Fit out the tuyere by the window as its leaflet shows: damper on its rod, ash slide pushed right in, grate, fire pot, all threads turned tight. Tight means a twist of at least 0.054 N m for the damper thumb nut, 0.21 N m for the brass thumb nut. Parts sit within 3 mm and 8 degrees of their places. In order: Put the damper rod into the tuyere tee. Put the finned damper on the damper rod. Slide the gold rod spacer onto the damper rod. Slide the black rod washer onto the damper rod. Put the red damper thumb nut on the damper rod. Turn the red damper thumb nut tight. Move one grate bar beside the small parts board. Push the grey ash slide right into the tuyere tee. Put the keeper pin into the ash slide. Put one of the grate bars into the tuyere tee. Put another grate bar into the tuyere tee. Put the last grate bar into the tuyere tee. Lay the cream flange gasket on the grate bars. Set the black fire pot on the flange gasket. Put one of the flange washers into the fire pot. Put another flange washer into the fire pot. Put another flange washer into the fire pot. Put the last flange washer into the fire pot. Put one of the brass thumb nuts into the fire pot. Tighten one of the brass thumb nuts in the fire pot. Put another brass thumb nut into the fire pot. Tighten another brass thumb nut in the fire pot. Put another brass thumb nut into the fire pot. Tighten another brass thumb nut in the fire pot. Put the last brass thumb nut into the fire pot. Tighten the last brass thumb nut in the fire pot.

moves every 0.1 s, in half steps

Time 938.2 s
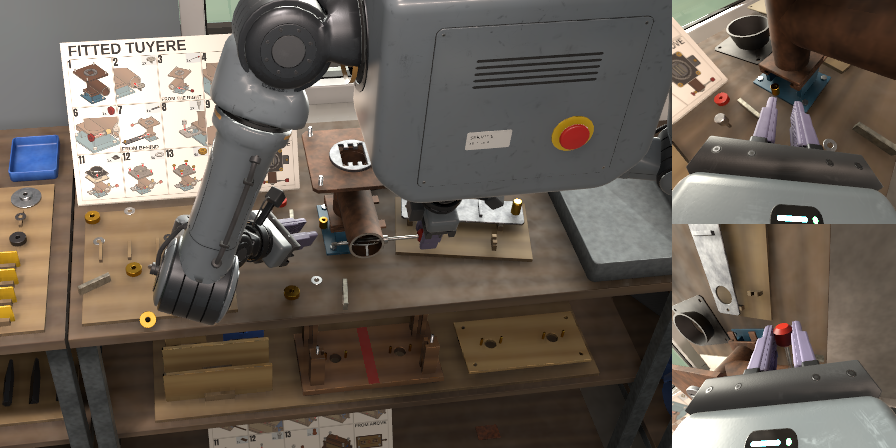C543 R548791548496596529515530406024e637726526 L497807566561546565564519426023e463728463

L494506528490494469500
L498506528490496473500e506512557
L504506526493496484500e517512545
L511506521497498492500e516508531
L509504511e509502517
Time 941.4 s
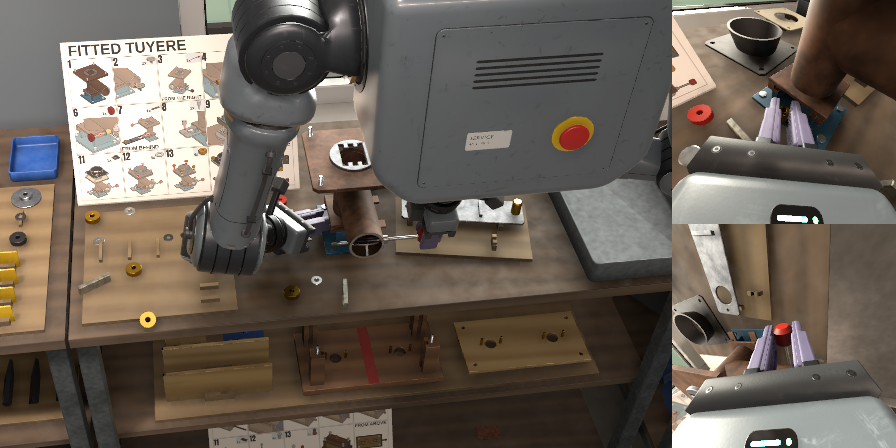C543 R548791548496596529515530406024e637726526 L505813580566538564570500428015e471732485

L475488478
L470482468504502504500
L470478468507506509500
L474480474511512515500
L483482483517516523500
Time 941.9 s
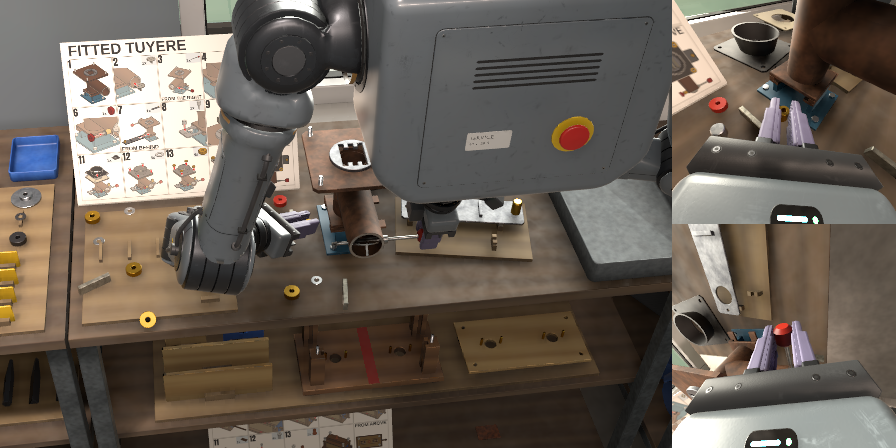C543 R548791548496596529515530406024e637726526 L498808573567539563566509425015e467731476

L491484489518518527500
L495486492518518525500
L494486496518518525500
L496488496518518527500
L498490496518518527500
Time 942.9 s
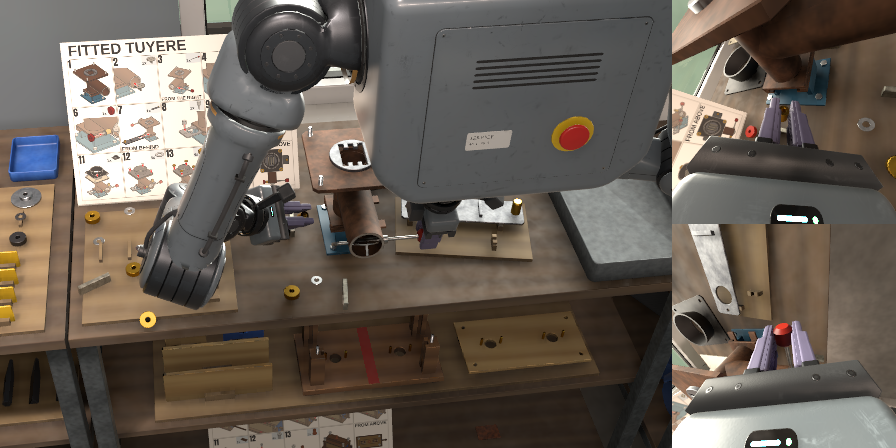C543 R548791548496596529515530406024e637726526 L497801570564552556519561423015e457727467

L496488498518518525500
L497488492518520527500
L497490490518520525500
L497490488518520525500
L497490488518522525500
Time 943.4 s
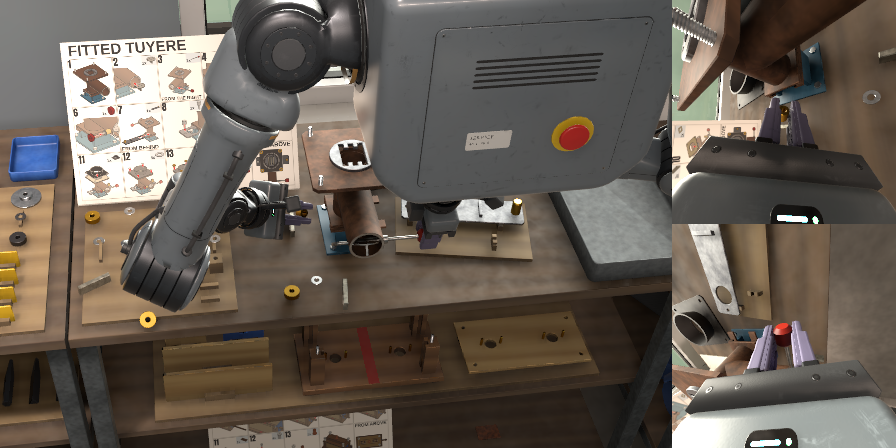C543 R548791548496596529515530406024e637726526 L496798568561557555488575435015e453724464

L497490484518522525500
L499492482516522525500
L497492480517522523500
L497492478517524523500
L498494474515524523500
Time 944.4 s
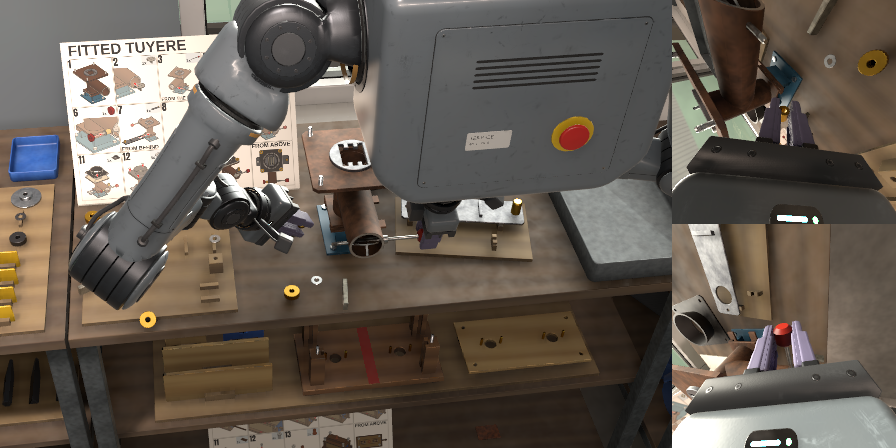C543 R548791548496596529515530406024e637726526 L496794555557567547432571480015e440715457

L498492472515524523500
L498494472515526523500
L496494474515526523500e474474492
L496494474515526523500
L495494478517526521500
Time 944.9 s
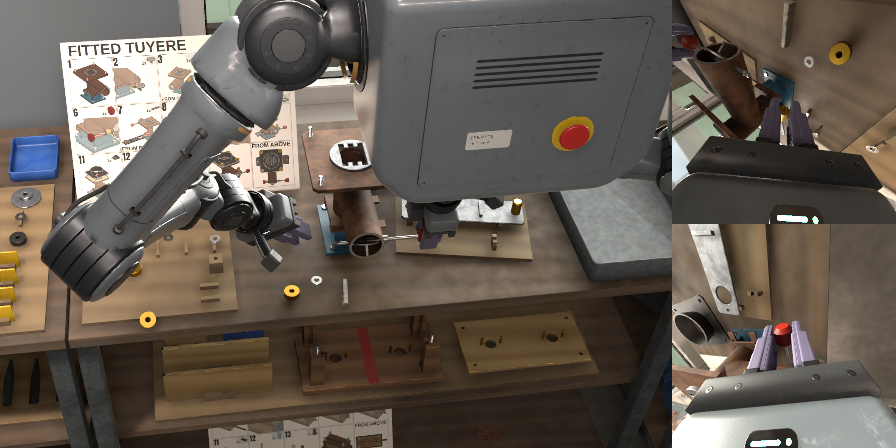C543 R548791548496596529515530406024e637726526 L495792548552573544417555508015e434708454

L497496478515526521500
L497496480513528521500
L497494484515528521500
L497496486515528521500
L497498486513528521500
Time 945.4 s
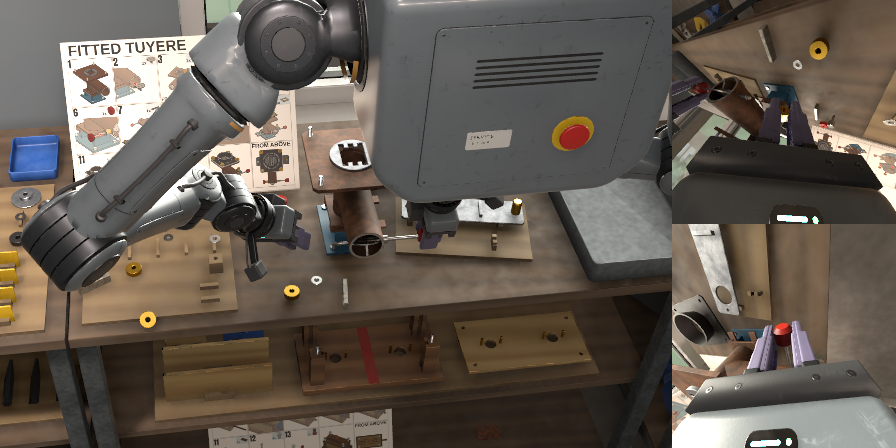C543 R548791548496596529515529406024e637726526 L495791542549577541414534538015e429704454

L499496490513530519500
L497498492511530519500
L496498494511530519500
L498500496511530519500
L496500498511530519500
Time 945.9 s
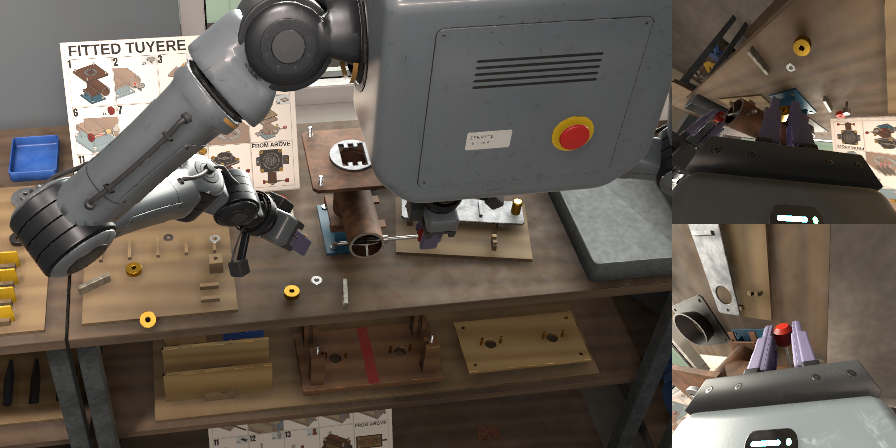C543 R548791548496596529515530406024e637726526 L494791541546581536425513565015e426701457

L496500496511532519500
L496500496509530517500
L498500498505518510500
hold
hold
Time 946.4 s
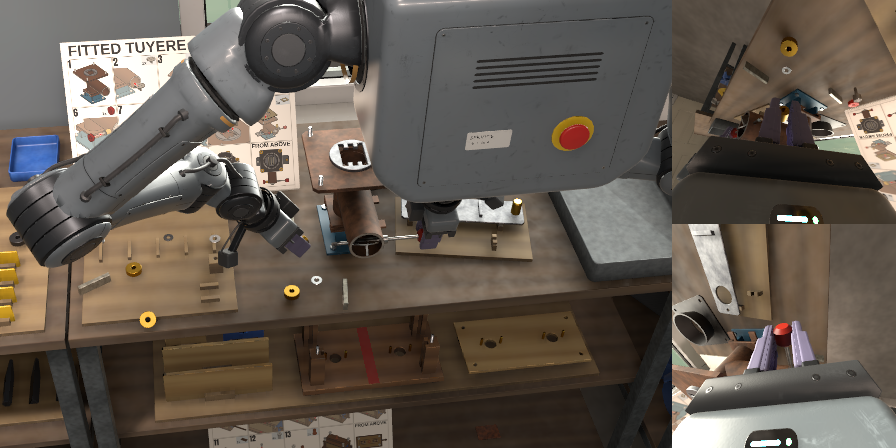C543 R548791548496596529515530406024e637726526 L494791540543584533439500579015e425701460

L498500498504512506500
L498500498509526515500
L498498498511532519500
L496498498511532519500
L498500496511530519500
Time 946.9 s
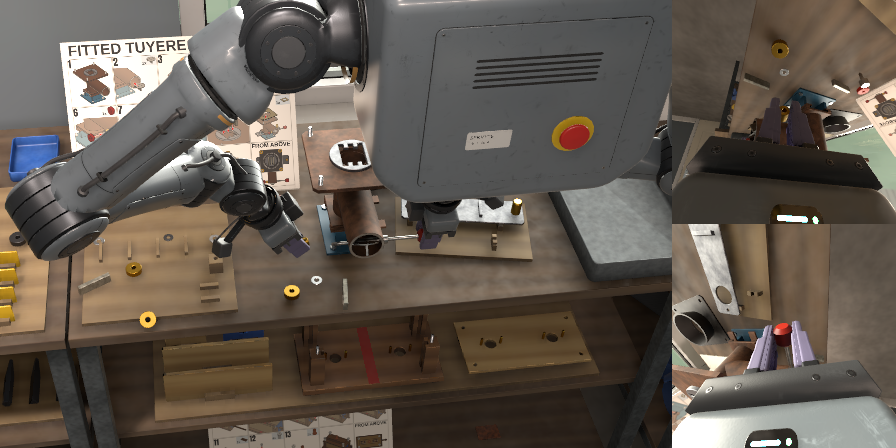C543 R548791548496596529515530406024e637726526 L494791540540587531459487590015e424700463

L502500498511530517500
L506500498509528517500
L510498501509524515500
L518498503505516508500
L522500503502508504500
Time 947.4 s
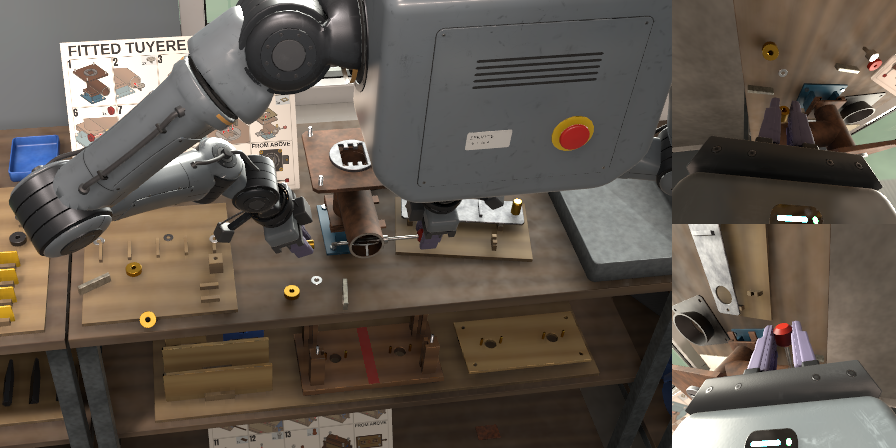C543 R548791548496596529515530406024e637726526 L497791540535589529484475595015e424702465

L514500501
L504500500
hold
hold
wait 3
L508500501500498504500
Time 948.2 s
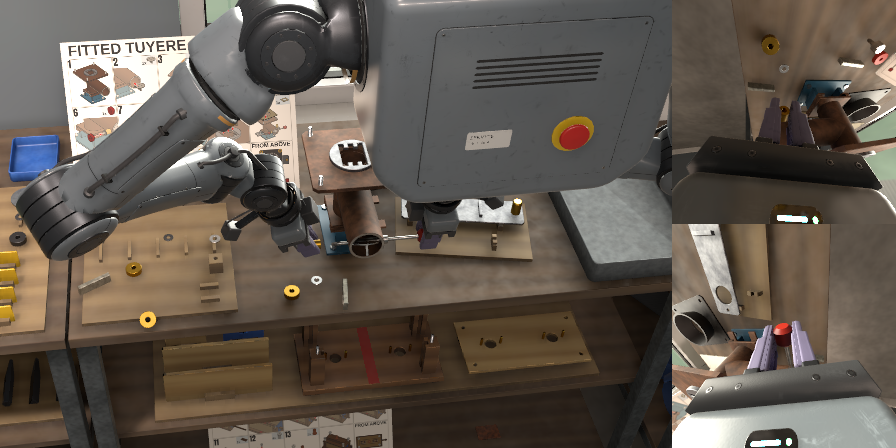C543 R548791548496596529515530406024e637726526 L499791540535589529485475596015e426704465

L518500503499496508500
L518498503499498508500
L514498503
L512500503
L514500503
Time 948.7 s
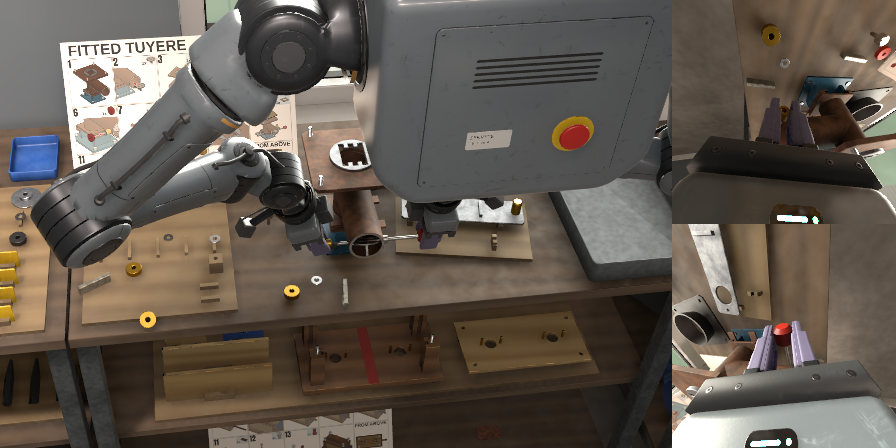C543 R548791548496596529515530406024e637726526 L504791541530591529485474595015e429708466

L518500503
L524500506
L524498506
L532498506
hold
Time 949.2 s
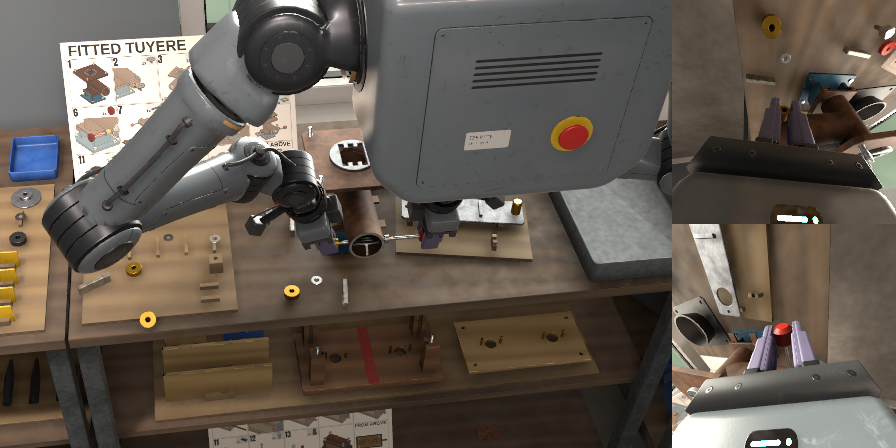C543 R548791548496596529515529406024e637726526 L508791541529591529485474596015e432711468

L514500503
hold
hold
hold
L498500500500500500510
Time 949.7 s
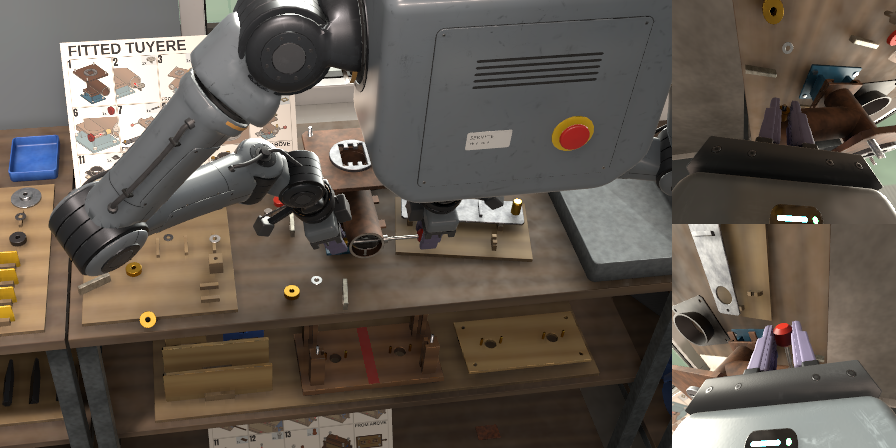C543 R548791548496596529515530406024e637726526 L510791542530591529485474595014e433712468

L498500500500500500508
hold
hold
hold
hold
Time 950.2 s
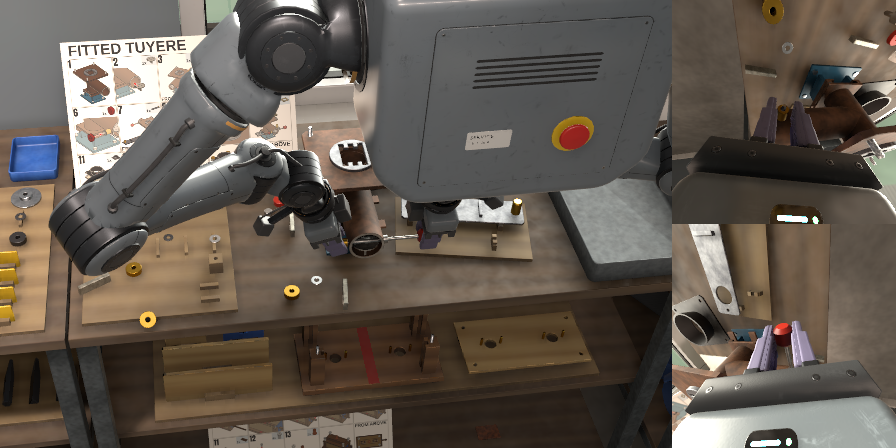C543 R548791548496596529515530406024e637726526 L510791542530591529485474595022e433712468

hold
hold
L482500497
L466500496
L452502497498498502500
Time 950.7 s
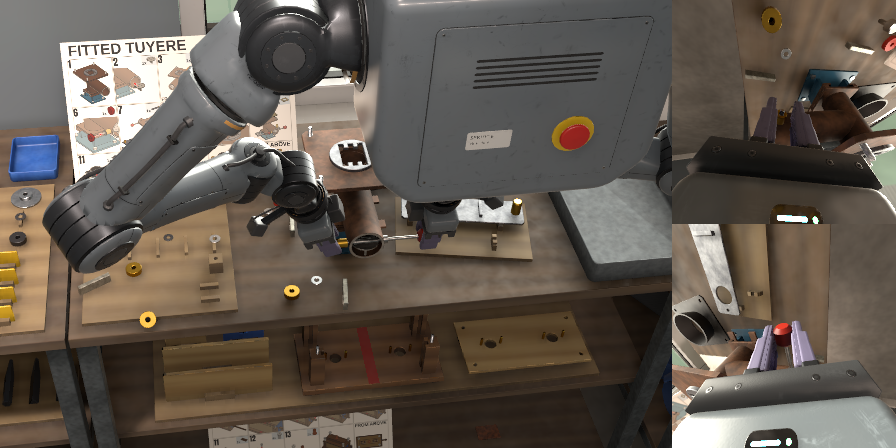C543 R548791548496596529515530406024e637726526 L507791541530591529485474595022e431710467

L446504502496496504500
L441506510494496504500
L439506516494494506503
L432508524492492505500
L418512527490490507507
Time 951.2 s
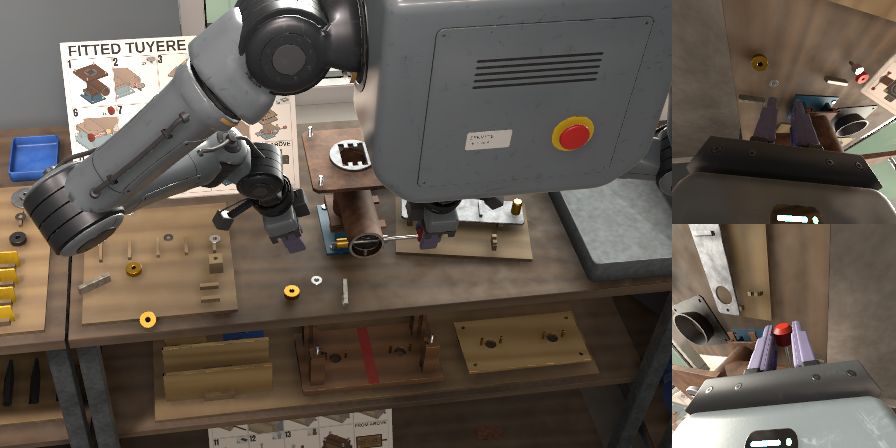C543 R548791548496596529515530406024e637726526 L490792545525593525481479596025e426705470

L406512534487490509500
L401514538485488511503
L399514540483488511500
L397514537483488511500
L397514541485486513500
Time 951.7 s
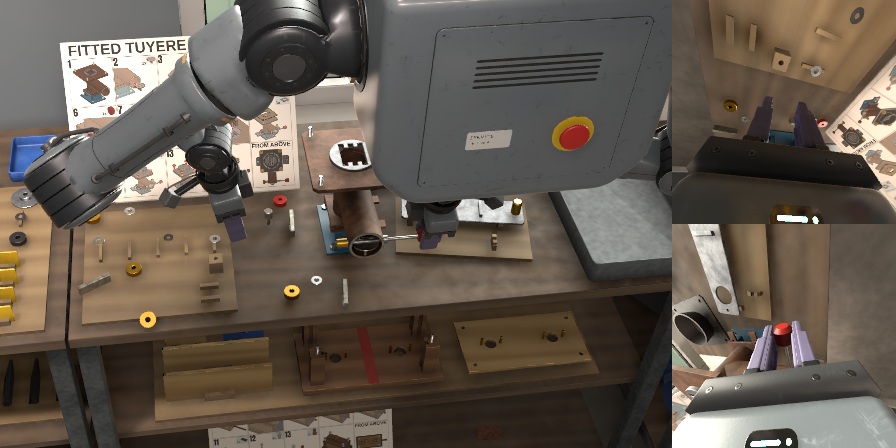C543 R548791548496596529515529406024e637726526 L463796556513598514471490595032e424704481

L401514540485486513500
L407514536485488511500
L416516533487490509500
L426518527489492509500
L436520524491492507500
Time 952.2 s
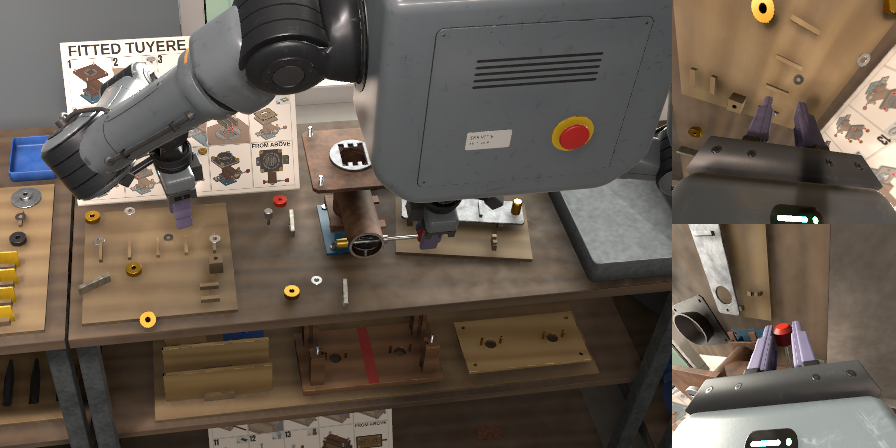C543 R548791548496596529515529406024e637726526 L441800565504600504462498593032e427705495

L457522515494494506500
L480522507
L494514502
L498504500500500502500
hold
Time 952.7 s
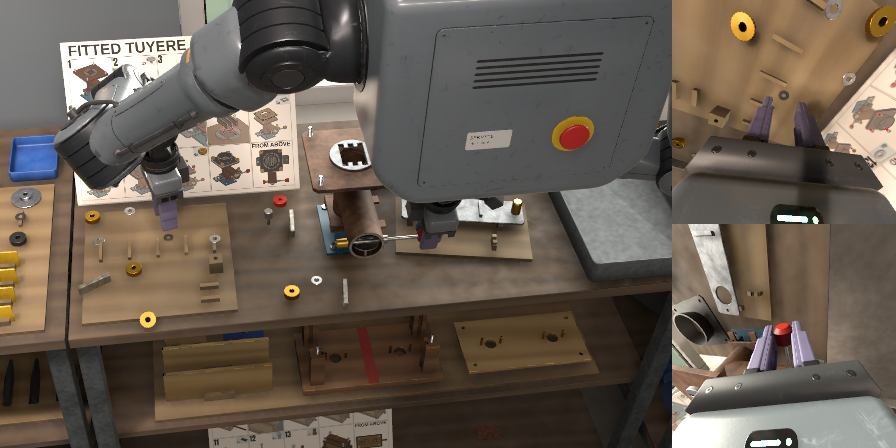C543 R548791548496596529515530406024e637726526 L434805568500600500459500591032e429706501

hold
hold
hold
hold
hold
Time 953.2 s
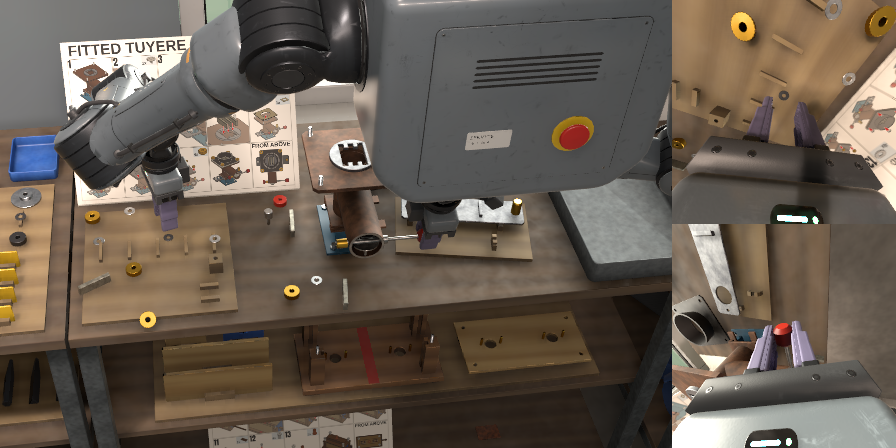C543 R548791548496596529515530406024e637726526 L434805568500600500459500591032e429706500

hold
L498510498500500500494
L498522498
L498534500
L498538502
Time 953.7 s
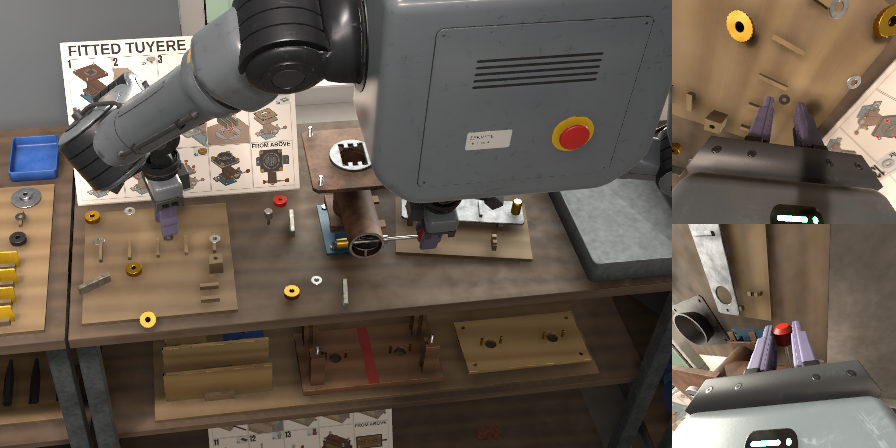C543 R548791548496596529515530406024e637726526 L434810568500600500459500591026e431708502

L498530500
L498520498
L498514500
L498512500
L496506500
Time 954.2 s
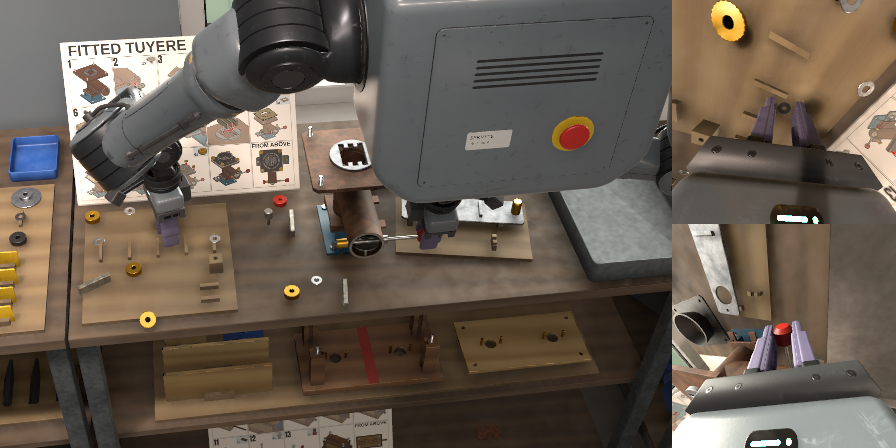C543 R548791548496596529515529406024e637726526 L434816568500600500459500591026e433709503

hold
hold
L498502500
L498502500500500500474
hold
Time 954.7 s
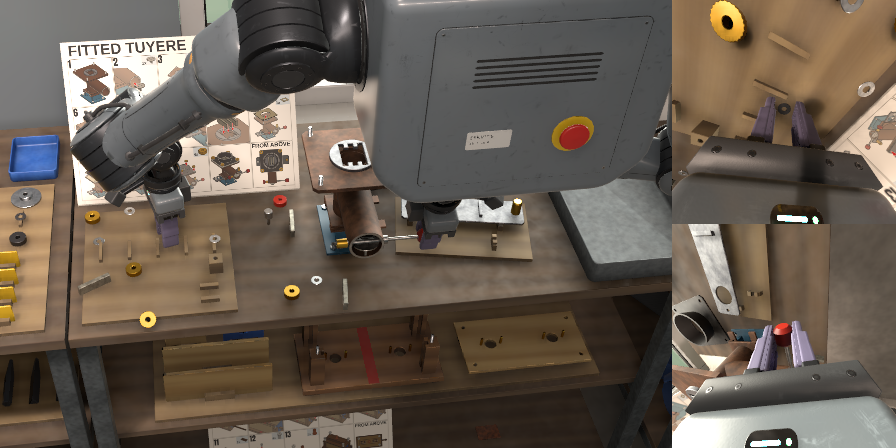C543 R548791548496596529515530406024e637726526 L434816568500600500459500591026e433709503

hold
hold
hold
hold
hold
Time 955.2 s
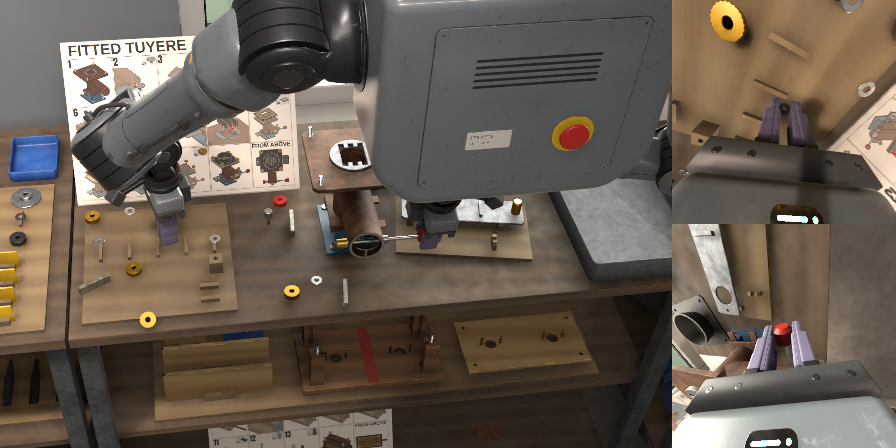C543 R548791548496596529515530406024e637726526 L434816568500600500459500591016e433709503

hold
L498488500
L500472500502500498500
L508460497506504494500
L521456491511510489500
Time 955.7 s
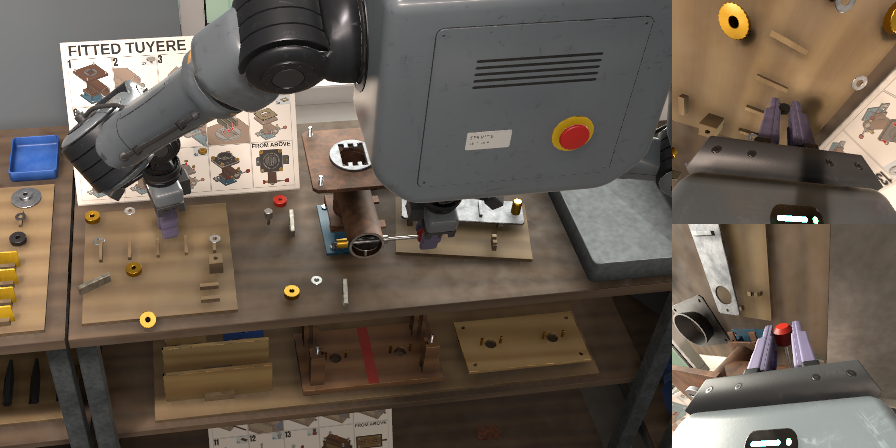C543 R548791548496596529515529406024e637726526 L434812568501600501460499591016e430708500

L531454486517514483500
L537454486519516479500
L541456485522518477500
L543456485524518475500
L543458483522518475500
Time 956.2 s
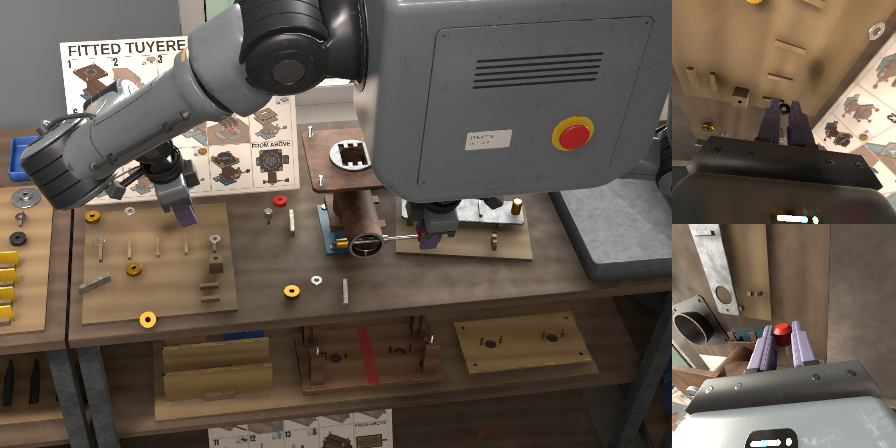C543 R548791548496596529515529406024e637726526 L446798564522596519474488596016e422701484

L541458485522520477500
L541460485524518477500
L541462483524518477500
L543466483524518477500
L541468485524518475500
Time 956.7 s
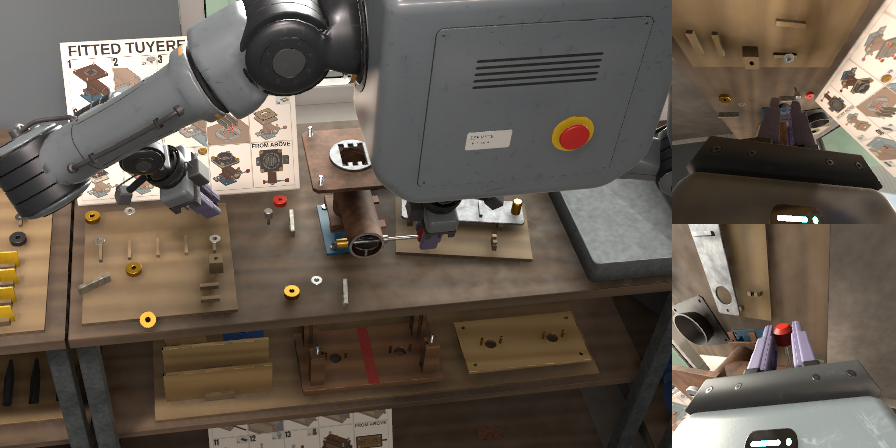C543 R548791548496596529515529406024e637726526 L458787559546583532487471595016e417694472

L541474481522518475500
L541478481522518477500
L541484481524518477500
L541488481524518477500
L541494481522518477500
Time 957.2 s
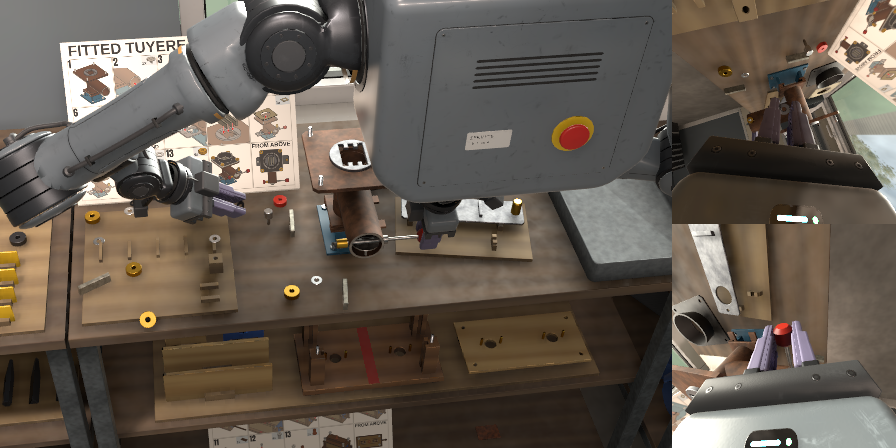C543 R548791548496596529515529406024e637726526 L470782554569562537495453588016e418693467

L541498481522518477500
L541502481524518477500
L539508479522518477500
L539510479522518477500
L539512479521518479500
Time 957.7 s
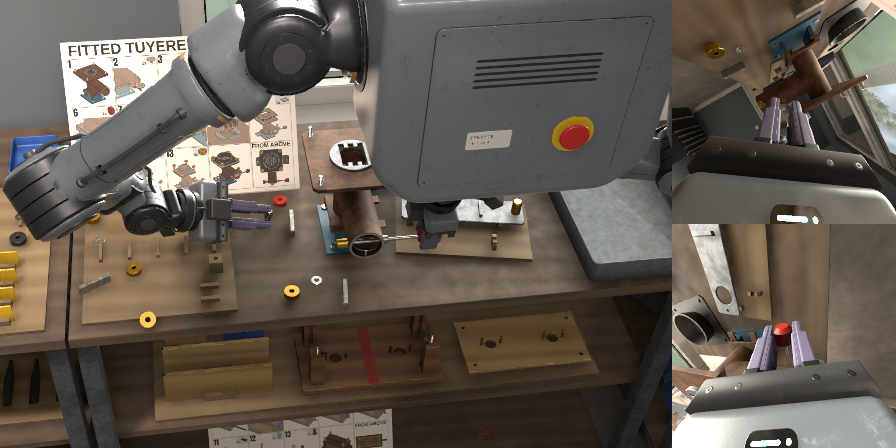C543 R548791548496596529515530406024e637726526 L482783548587537534497437577016e422701470

L540514477521518479500
L540514477522518477500
L544514477522520477500
L544514477521520479500
L543514481521516479500
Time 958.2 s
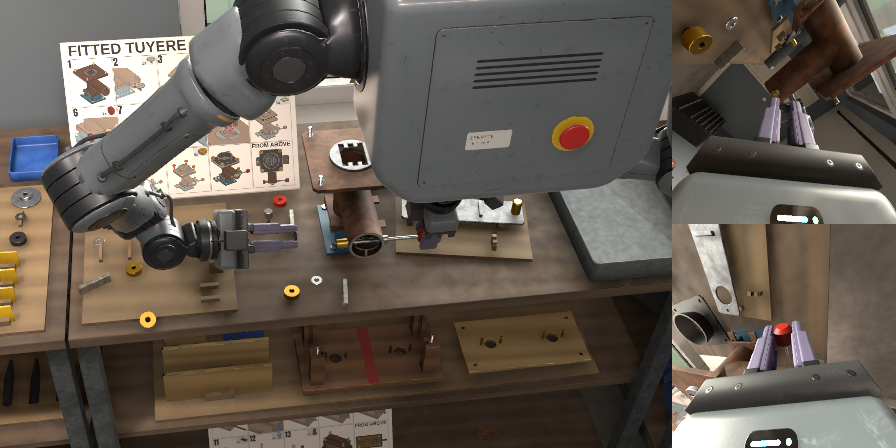C543 R548791548496596529515529406024e637726526 L492787542596513524494424565016e429709484

L543512483517514483500
L537506492511510491500
L526502500504504496500
L514500501
hold
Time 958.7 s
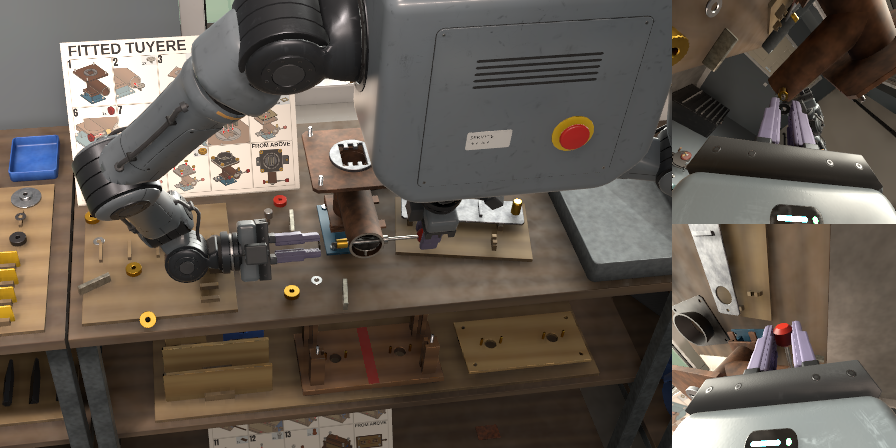C543 R548791548496596529515529406024e637726526 L503789539599500516491418557016e435714493

L498500500
hold
hold
hold
hold
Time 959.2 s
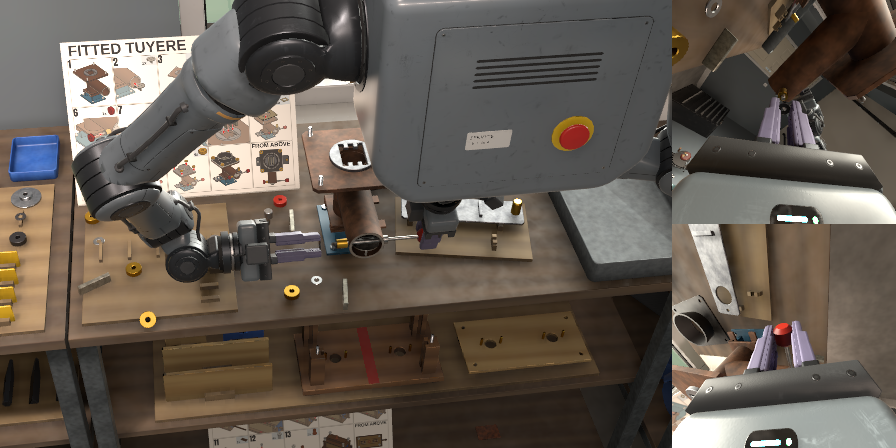C543 R548791548496596529515529406024e637726526 L503789539599500516491418557016e435714493

hold
hold
hold
hold
L508504503
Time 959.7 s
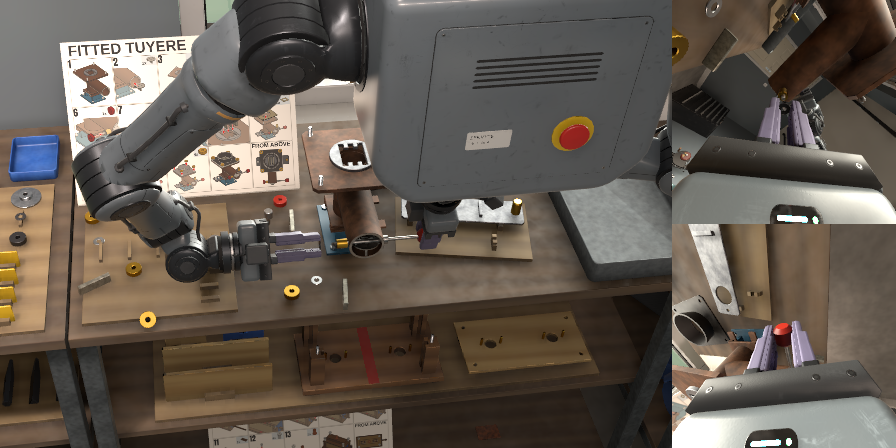C543 R548791548496596529515529406024e637726526 L503789539599500516491418557016e435714492

L520506507500502500500
L522504507
L516502505
L508502501
L504500500
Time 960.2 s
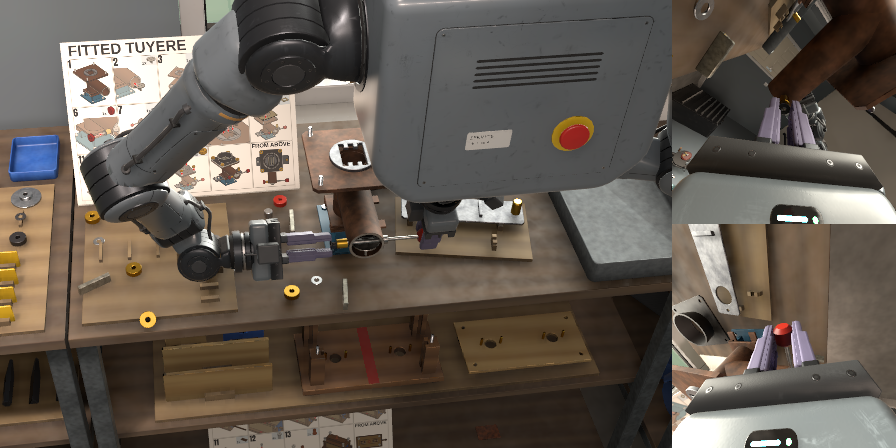C543 R548791548496596529515529406024e637726526 L507790540599500515491418557016e437715494

L502500502
L502500502
L504500502
L504500500
L506500498
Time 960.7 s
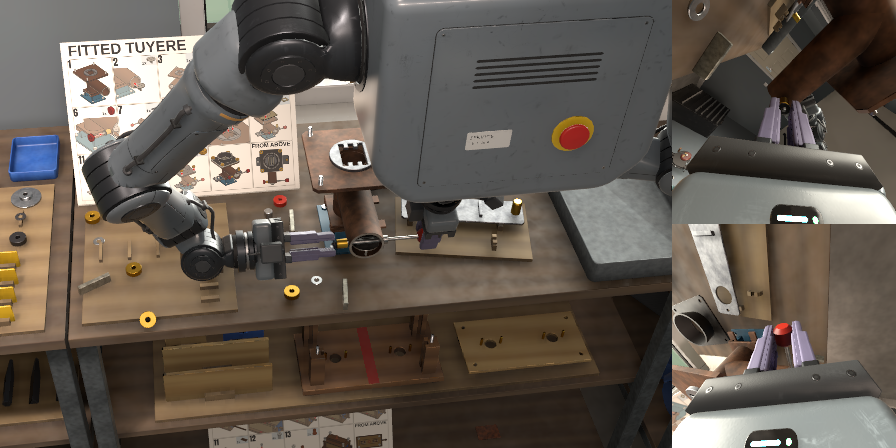C543 R548791548496596529515529406024e637726526 L509790541599500515491418557016e438716494

L504500500
L502500500
hold
hold
L498500500500500500510
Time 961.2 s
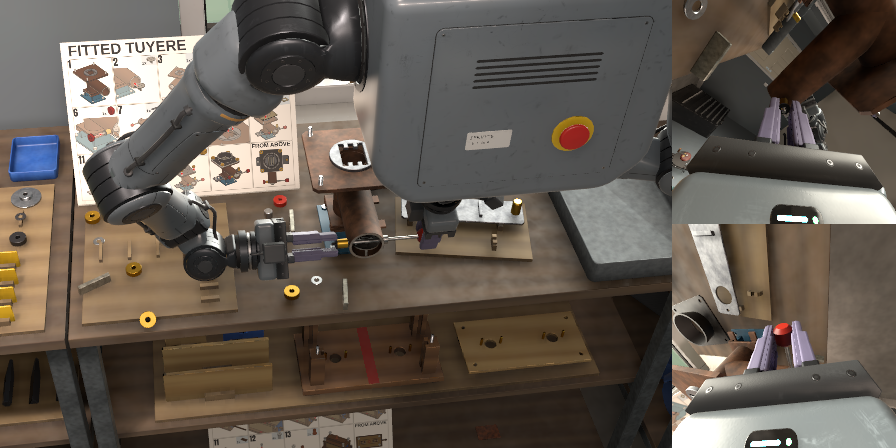C543 R548791548496596529515529406024e637726526 L510790541599500515491418557016e438716493

L498500500500500500508
hold
hold
hold
hold
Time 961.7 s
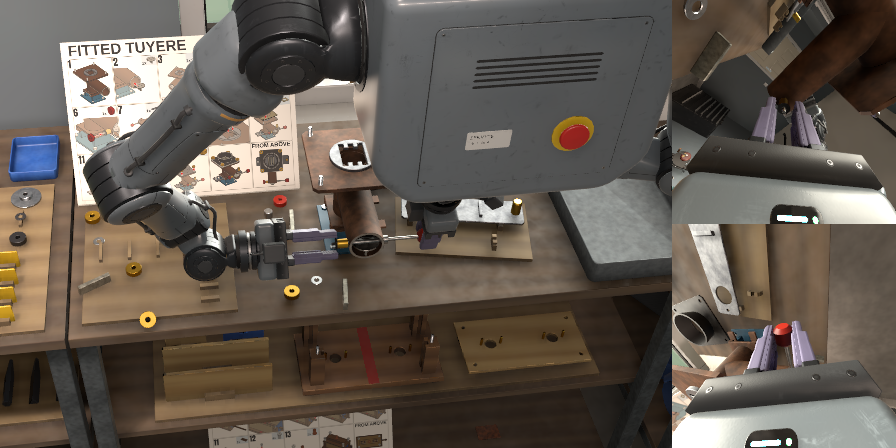C543 R548791548496596529515529406024e637726526 L510790541599500515491418557024e438716494

hold
hold
L484498497
L470496494502502502500
L468480496504504506500
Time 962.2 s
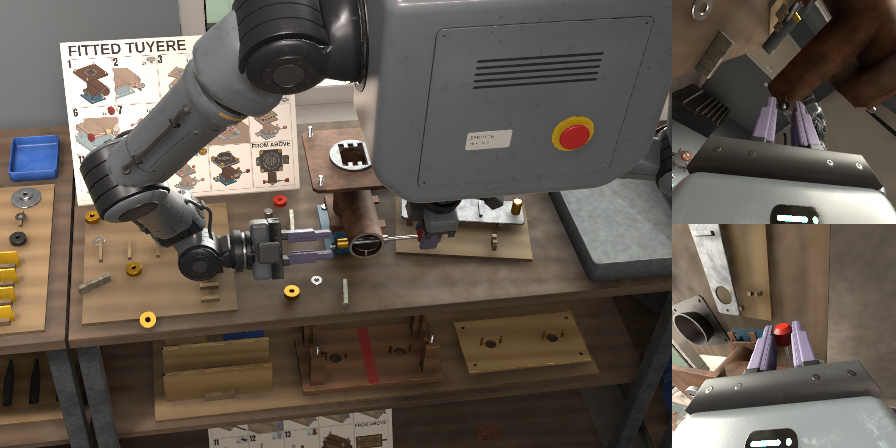C543 R548791548496596529515529406024e637726526 L507789540599501515492418556024e436715494

L476460498507504512506
L482442499509506517500
L486430501511508521512
L490418505514510525500e449444453
L492410503516512527506
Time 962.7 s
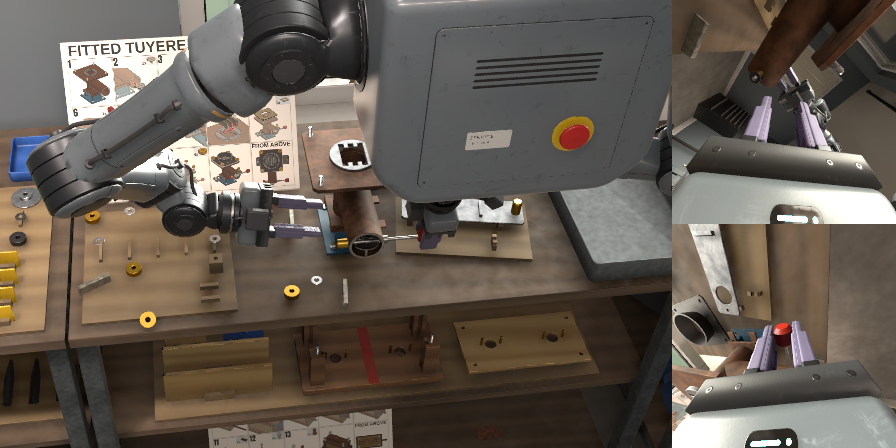C543 R548791548496596529515529406024e637726526 L502773541598517509511413548036e423702482

L492408505516512529500
L491410511516512529500
L491418519516512529500
L488428529516512529500
L483440539516514527500
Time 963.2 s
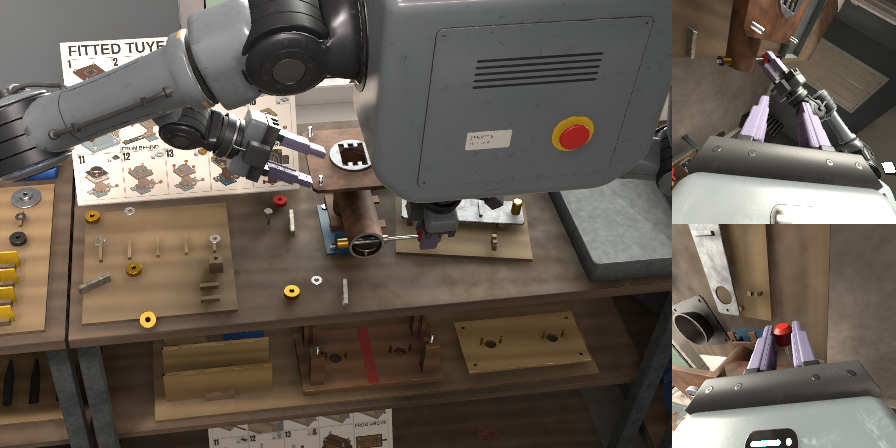C543 R548791548496596529515529406024e637726526 L500749546590543503541414531042e412685480

L481450549516514527500
L476462563516512529500
L473476572516512529500
L471494580516512529500
L468508586516512529500
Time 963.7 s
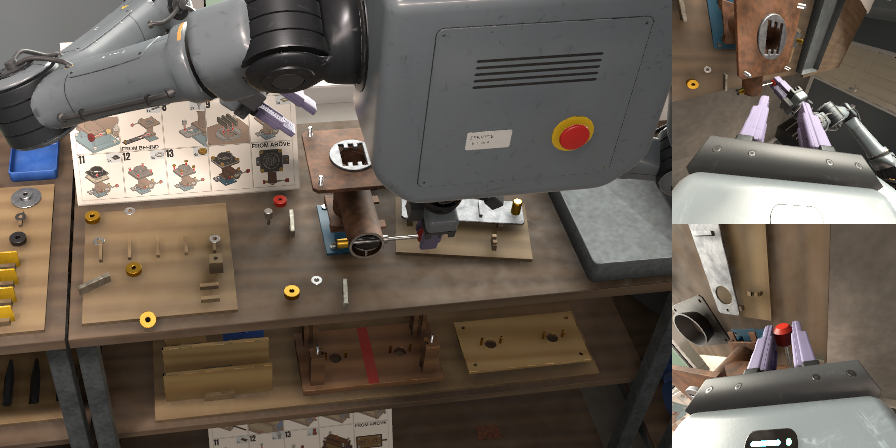C543 R548791548496596529515529406024e637726526 L494741564575566502565425511042e413685495

L471522580516512529500
L473536570516512531500e518496567
L476552559516512531500e516494557
L477562551518512531500
L482574537518512531500
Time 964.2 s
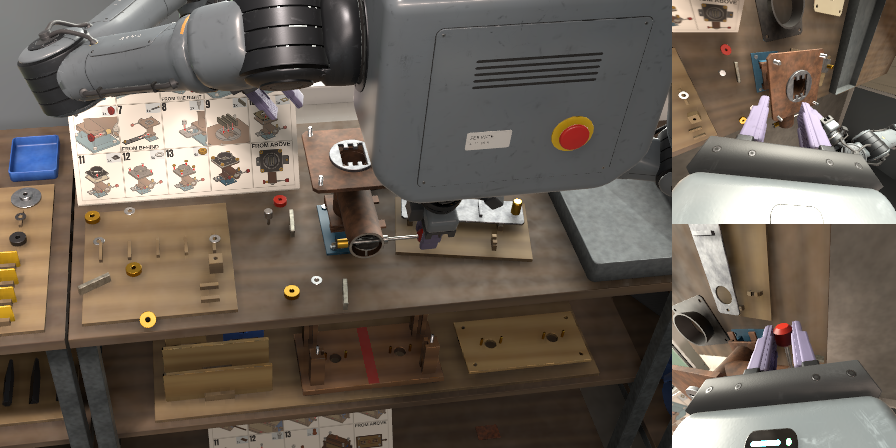C543 R548791548496596529516529406024e637726526 L487753583554584506584446491042e419686512

L484582529516510529500
L487592521516510529500
L489598515518512531500e526538506
L489604509518510531500e528542500
L490604507516510529500e528540498
